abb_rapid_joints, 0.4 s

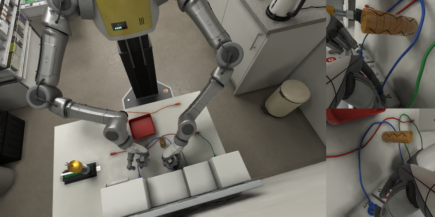R joints 48 40 -68 98 29 -51 -36, 722 -125 963, 72 -30 -63, 1 91 -42, 9, tips 17 33 122, 18 69 123, 7 47 80, -11 44 71. L joints 63 35 -95 78 16 -17 4, 760 46 923, 71 9 -70, 1 99 14, 0, tips 18 -40 122, 19 -61 122, 7 -48 68, -11 -46 61. Torso joints 874. Base. Camera 870 1 1811, -44 7 -90, 25 97 -5
T_ROB_R: MoveAbsJ [48.2,39.7,-67.9,97.7,28.9,-51.1,-36.2], vmax, fine, tool0;
T_ROB_R: g_MoveTo 9.2;
T_ROB_R: Set_thumb [16.7,32.5,122.2];
T_ROB_R: Set_index [18.2,68.7,123.2];
T_ROB_R: Set_middle [6.9,47.1,79.6];
T_ROB_R: Set_ring [-10.6,43.5,71.1];
T_ROB_L: MoveAbsJ [63.0,34.7,-94.9,77.8,15.9,-16.6,4.1], vmax, fine, tool0;
T_ROB_L: g_MoveTo 0.0;
T_ROB_L: Set_thumb [18.0,-40.2,121.5];
T_ROB_L: Set_index [19.1,-61.3,122.3];
T_ROB_L: Set_middle [7.3,-48.1,68.0];
T_ROB_L: Set_ring [-10.9,-46.0,60.5];
Set_torso [873.9];
Set_base [0.0,0.0,0.0];

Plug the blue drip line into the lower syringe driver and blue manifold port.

T_ROB_R: MoveAbsJ [48.3,39.6,-67.9,97.2,29.2,-50.8,-36.5], vmax, fine, tool0;
T_ROB_R: g_MoveTo 8.6;
T_ROB_R: Set_thumb [16.7,33.3,122.2];
T_ROB_R: Set_index [18.1,67.8,123.1];
T_ROB_R: Set_middle [6.9,47.2,79.1];
T_ROB_R: Set_ring [-10.6,43.5,70.4];
T_ROB_L: MoveAbsJ [66.6,33.4,-99.1,74.1,21.8,-12.5,3.5], vmax, fine, tool0;
T_ROB_L: Set_thumb [22.3,-73.5,102.6];
T_ROB_L: Set_index [26.0,-32.5,100.7];
T_ROB_L: Set_middle [7.3,-48.4,67.2];
T_ROB_L: Set_ring [-10.9,-46.3,60.0];
Set_base [-0.2,0.0,0.0];
